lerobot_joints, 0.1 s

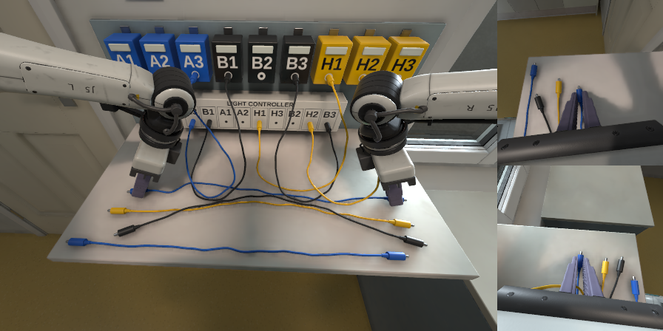R joints 109 36 -118 103 -90 99 -23, 443 -294 18, -3 -50 -87, -100 7 0, 12. L joints 112 30 -121 103 -83 96 -16, 430 268 17, -8 50 -87, 99 15 0, 12. Torso joints 317. Base. Camera 150 5 406, 69 4 -73, 6 -100 0
{"right_j1.pos": 108.8, "right_j2.pos": 35.7, "right_j3.pos": -117.7, "right_j4.pos": 103.5, "right_j5.pos": -90.2, "right_j6.pos": 98.6, "right_j7.pos": -22.9, "right_grip.pos": 9, "left_j1.pos": 111.6, "left_j2.pos": 30.2, "left_j3.pos": -121.4, "left_j4.pos": 102.7, "left_j5.pos": -83.5, "left_j6.pos": 96.1, "left_j7.pos": -16.0, "left_grip.pos": 9, "t1.pos": 316.6, "forward.pos": 0.0, "left.pos": 0.0, "turn_left.pos": 0.0}

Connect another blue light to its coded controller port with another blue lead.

{"right_j1.pos": 112.1, "right_j2.pos": 37.9, "right_j3.pos": -116.3, "right_j4.pos": 109.4, "right_j5.pos": -88.7, "right_j6.pos": 100.6, "right_j7.pos": -21.8, "right_grip.pos": 0, "left_j1.pos": 115.2, "left_j2.pos": 31.4, "left_j3.pos": -120.3, "left_j4.pos": 107.7, "left_j5.pos": -81.5, "left_j6.pos": 97.7, "left_j7.pos": -15.0, "left_grip.pos": 0, "t1.pos": 317.1, "forward.pos": -0.1, "left.pos": 0.0, "turn_left.pos": 0.0}
